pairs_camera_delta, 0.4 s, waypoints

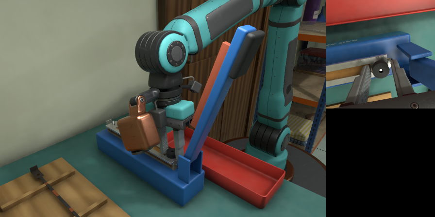R 20 97 580, 10 93 35, 77 14 -62, 34. Camera 442, 0 -90 -43

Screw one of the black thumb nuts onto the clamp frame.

position x=+0 y=+0 z=+0 rotation rx=-3.5 ry=-33.0 rz=-12.7 grip=-14
